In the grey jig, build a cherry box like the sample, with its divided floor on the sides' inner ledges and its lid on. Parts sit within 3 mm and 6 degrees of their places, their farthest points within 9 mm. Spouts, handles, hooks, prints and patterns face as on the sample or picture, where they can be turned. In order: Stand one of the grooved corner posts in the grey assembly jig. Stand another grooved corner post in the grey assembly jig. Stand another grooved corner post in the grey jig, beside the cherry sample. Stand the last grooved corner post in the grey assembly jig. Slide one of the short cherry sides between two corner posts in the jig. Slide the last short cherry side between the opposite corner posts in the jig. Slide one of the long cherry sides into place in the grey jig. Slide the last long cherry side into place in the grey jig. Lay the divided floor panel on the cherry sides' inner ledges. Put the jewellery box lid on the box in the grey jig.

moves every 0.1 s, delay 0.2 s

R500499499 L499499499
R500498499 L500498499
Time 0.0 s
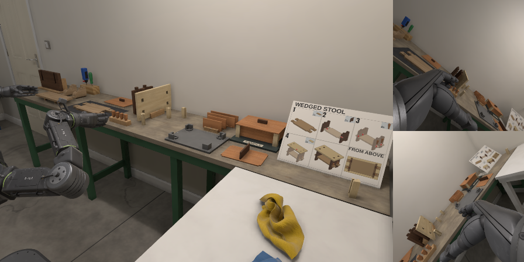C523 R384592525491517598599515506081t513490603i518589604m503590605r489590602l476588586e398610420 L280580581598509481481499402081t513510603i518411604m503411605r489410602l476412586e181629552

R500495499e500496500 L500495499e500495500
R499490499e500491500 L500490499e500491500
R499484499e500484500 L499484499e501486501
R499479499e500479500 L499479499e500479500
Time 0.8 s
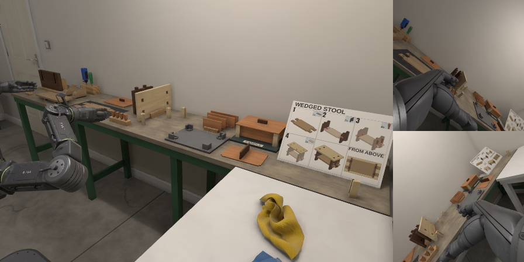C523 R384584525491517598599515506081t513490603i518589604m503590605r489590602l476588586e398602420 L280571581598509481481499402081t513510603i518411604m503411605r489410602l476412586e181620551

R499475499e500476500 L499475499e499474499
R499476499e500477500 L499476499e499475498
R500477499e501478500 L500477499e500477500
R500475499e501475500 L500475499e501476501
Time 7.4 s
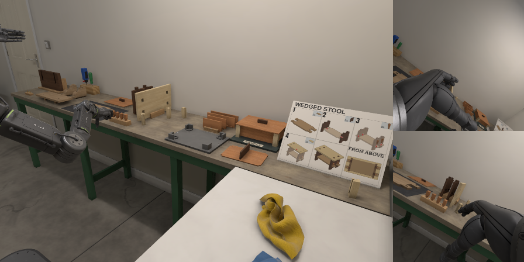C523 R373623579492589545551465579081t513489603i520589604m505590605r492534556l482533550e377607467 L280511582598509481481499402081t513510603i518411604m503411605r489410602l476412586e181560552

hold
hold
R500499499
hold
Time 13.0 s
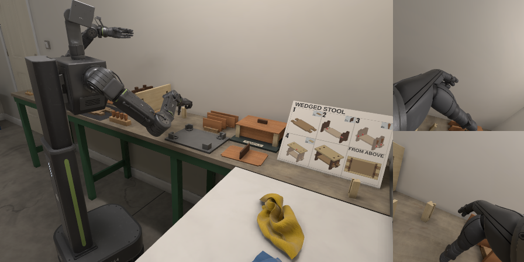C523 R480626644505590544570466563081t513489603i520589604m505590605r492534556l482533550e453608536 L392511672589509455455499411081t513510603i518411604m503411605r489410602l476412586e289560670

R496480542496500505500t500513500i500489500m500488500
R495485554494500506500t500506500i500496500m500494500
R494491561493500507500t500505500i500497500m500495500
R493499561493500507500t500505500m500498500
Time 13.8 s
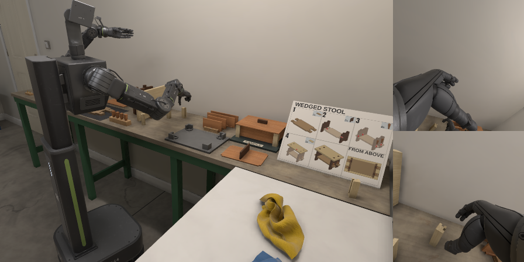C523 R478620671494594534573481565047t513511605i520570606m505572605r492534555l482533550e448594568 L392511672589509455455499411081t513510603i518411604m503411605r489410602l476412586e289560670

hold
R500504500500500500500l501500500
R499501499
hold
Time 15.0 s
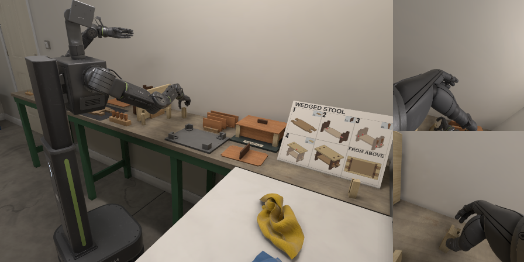C523 R477632676492594533574483565042t513512605i520567606m505566605r492534555l482533550e443594573 L392511672589509455455499411081t513510603i518411604m503411605r489410602l476412586e289560670

R500503498t500504500i500494500m500495500
Rt500504500i500494500m500495500
Rt500504500i500494500m500495500
Rt500505500i500494500m500495500
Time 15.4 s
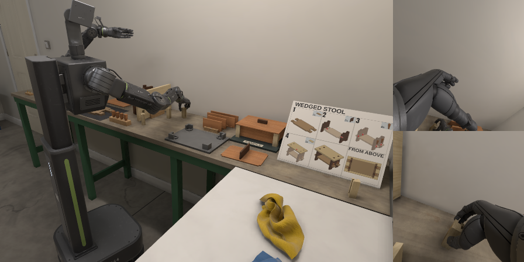C523 R477635676492594533574483565031t513517605i520560606m505560605r492534555l482533550e444594573 L392511672589509455455499411081t513510603i518411604m503411605r489410602l476412586e289560670

R500498498t500505500i500494500m500495500
R500492498t500505500i500494500m500495500
R500485497500499500500t500502499i500498499m500499499e507495497
R499477489t500508498i500497499m500498499l500500499e514499487
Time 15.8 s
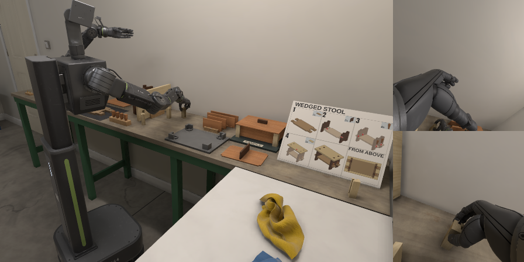C523 R477634676492594533574483565022t513520605i520554606m505554606r492534555l482533550e444594573 L392511672589509455455499411081t513510603i518411604m503411605r489410602l476412586e289560670

R498471477500498500500t501513497i499495498m500496498r500500498l500500498e521504475
R496469460500497500500t501514496i499494498m500495498e526512458
R494470445500496500500t501513497i499493498r500500497l501500498e529515445
R494474433500495500500t501513497i499492498m500493498l501500498
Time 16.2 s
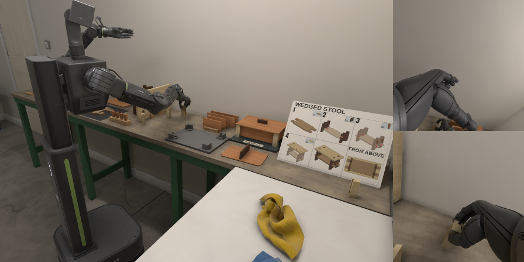C523 R477628673492594533573483566020t513521605i520554606m505555605r492534554l482533549e449595567 L392511672589509455455499411081t513510603i518411604m503411605r489410602l476412586e289560670

R493478427500494500500r499500498
R493482424500494501500r499500498l500500498
R492485424499493501500
R493487423499493501500m499495498r500500498l500500498
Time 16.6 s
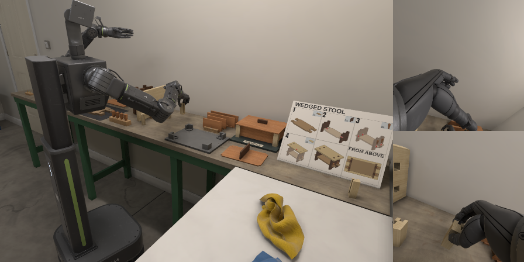C523 R475620654491594533570482569020t513521605i520553606m506554605r492534552l483533547e457600546 L392511671589509455455499411081t513510603i518411604m503411605r489410602l476412586e289560670

R493489423499493500500
R493491422500493500500t502514497i499494498r500501498l500501498
R493492422500493501500
R492494422499493501500
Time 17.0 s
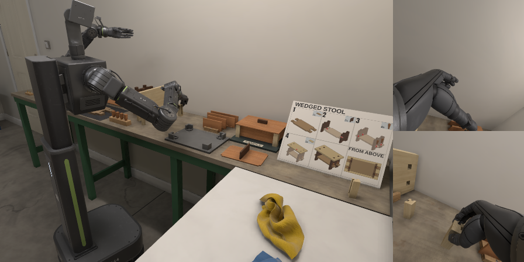C523 R473616631489594532565482574020t513521605i520553606m505554605r492533550l482533545e461600523 L392511672589509455455499411081t513510603i518411604m503411605r489410602l476412586e289561670

R492495422499494501500
R493498422499494500500i499493498r500501499l500501499
R493501424499495500500
R493506433500495500500
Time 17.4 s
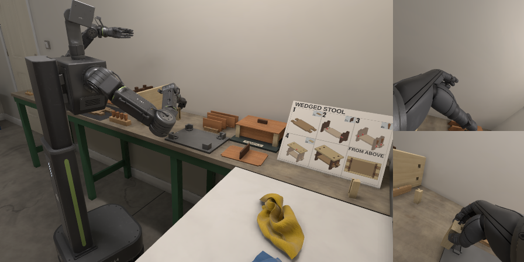C523 R471615608487594531560482578020t513521605i520553606m505554605r492534548l482534544e460593498 L392511671589509455455499411081t513510603i518411604m503411605r489410602l476412586e289561670

R494511445
R496518463500497501500
R497523480r500501499
R499519491
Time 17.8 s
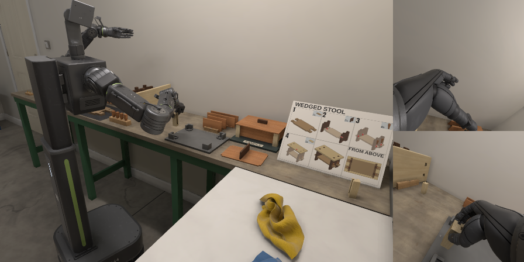C523 R468617588486594531557482580020t513521605i520553606m505554605r492535547l482535543e456579479 L392510671589509455455499411081t513510603i518411604m503411605r489410602l476412586e289560670

R499512497
hold
hold
hold
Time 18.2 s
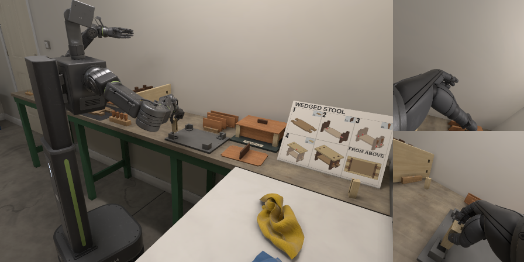C523 R468622585485594531556483581020t513521605i520553606m505554605r492536547l482535543e455578478 L392511671589509455455499411081t513510603i518411604m503411605r489410602l476412586e289560670

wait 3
R500500500498501500500
R499501500497502501500
R499503501495503501500
R499504501495503501500
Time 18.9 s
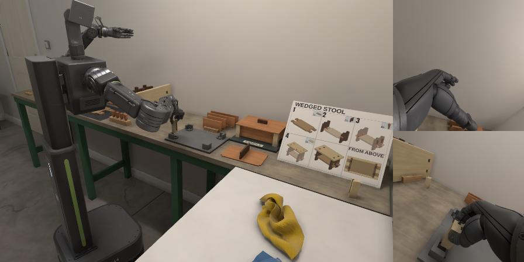C523 R468623585485594530556484581020t513521605i520553606m505554605r492536547l482535543e455579478 L392511671589509455455499411081t513510603i518411604m503411605r489410602l476412586e289560670

R499508501
R498512500
R497514499
R497515499
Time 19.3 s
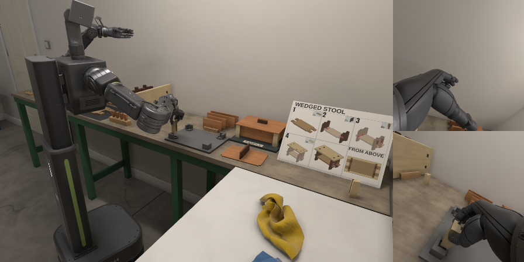C523 R468624585484595526559488580020t513521605i520553606m505554605r492536547l482535543e455582480 L392511671589509455455499411081t513510603i518411604m503411605r489410602l476412586e289560670

R497513499
R498511499
R498510499
R499509499
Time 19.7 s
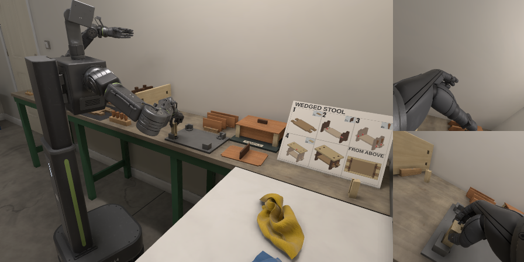C523 R467629585484595525559488580020t513521605i520553606m505554605r492536547l482535543e454584480 L392511671589509455455499411081t513510603i518411604m503411605r489410602l476412586e289560670

hold
hold
hold
hold
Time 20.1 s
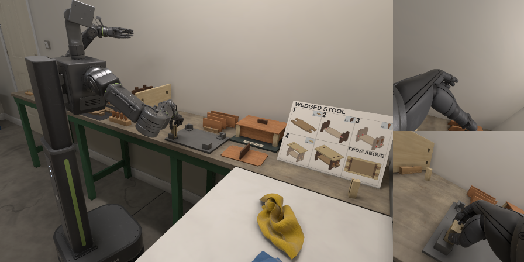C523 R467632585484595526559488580020t513521605i520553606m505554605r492536547l482535543e454585480 L392511671589509455455499411081t513510603i518411604m503411605r489410602l476412586e289560670

hold
hold
R499500499
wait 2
Rt501510497i499494498m500496498
Rt500503499i500498499m500498499
Rt500499500i500501500m500501500
R499499499t500499500i500501500m500501500
R499497499t500498500i500502500m500502500
R500495499t500498500i500502500m500502500
R500489499t500495500i500507500m500506500r500499501l500500501
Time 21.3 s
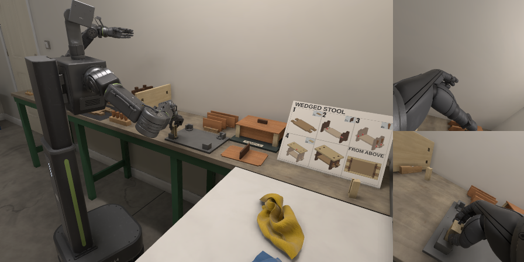C523 R467632585484595525559488580023t513520605i520555606m505556605r492536547l482535543e454585480 L392511671589509455455499411081t513510603i518411604m503411605r489410602l476412586e289560670

R499483500t500491500i500511500m500511500l501498502
R498476503t500488500i500514500m500514500r500498505l500498504
R497472509t500491500r500499504l500499503
R495473526500499500500l500500502
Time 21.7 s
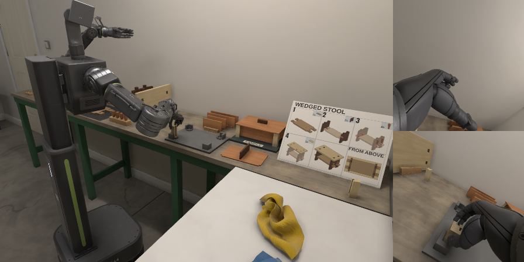C523 R467629585484595525559488580037t513514605i520564606m505563605r492535548l482534544e455583480 L392511671589509455455499411081t513510603i518411604m503411605r489410602l476412586e289560670

R491478544r500500502l500501503
R488484559500498501500
R487488566501497501500r500500502
R486491570502497500500r500500502
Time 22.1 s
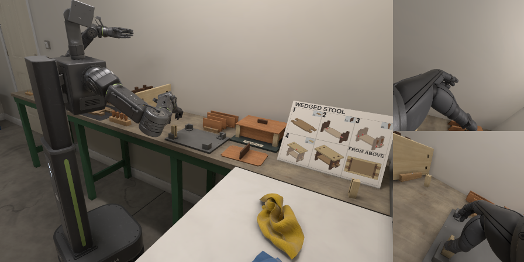C523 R465621596484595525558489580052t513507605i520571606m505571605r492534552l482534548e458591491 L392511671589509455455499411081t513510603i518411604m503411605r489410602l476412586e289560670

R485494570502497500500
R485495571502497500500r500500502l501499501
R485497571501497500500
R485498571500496501500
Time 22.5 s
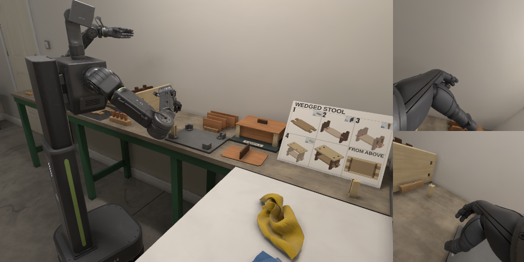C523 R462619617482595526556488582052t513507605i520571606m505571605r492534554l482534549e459601514 L392511671589509455455499411081t513510603i518411604m503411605r489410602l476412586e289560670

R485500571498496502500
R486501571497497504500
R486502571496497504500
R486503571495497504500e485481574
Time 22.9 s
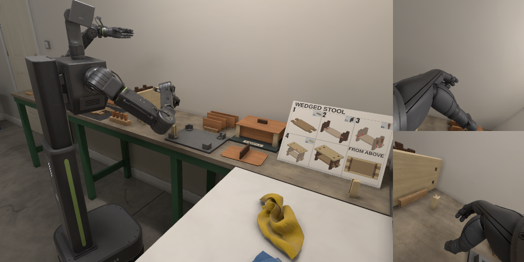C523 R458618637480595524553490584052t513507605i520571606m505571605r492534555l482533550e458602537 L392511672589509455455499411081t513510603i518411604m503411605r489410602l476412586e289560670

R486505570495497504500e486471571
R488507567e483469566
R489509561498499502500
R492513547
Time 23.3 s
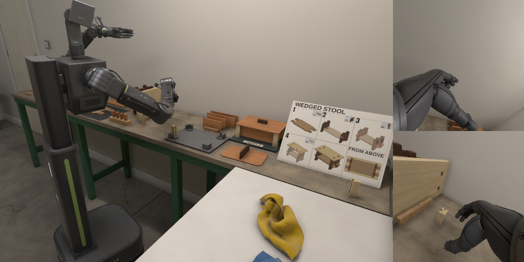C523 R454620659474595517550498587052t513507605i520571606m505571605r492534555l482533550e454595560 L392511672589509455455499411081t513510603i518411604m503411605r489410602l476412586e289560670

R494516533500500501500
R497514518
hold
hold
